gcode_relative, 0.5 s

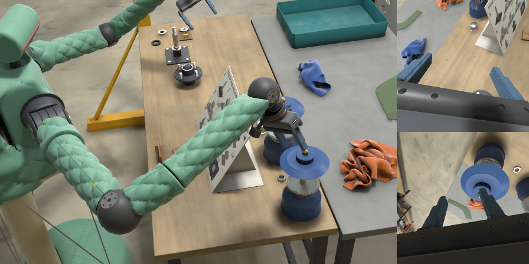R 662 -809 358, 34 -27 -90, -26 89 -36, 60. L 838 29 351, 19 -72 -66, -95 3 -31, 110. Camera -62 -1667 1388, 33 68 -65, 86 -50 -8

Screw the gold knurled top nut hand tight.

T1 G91 G1 X-18.5 Y-7.1 Z5.9 A-3.2 B-4.3 C0.2 S60.0
T2 G91 G1 X0.1 Y0.5 Z-0.1
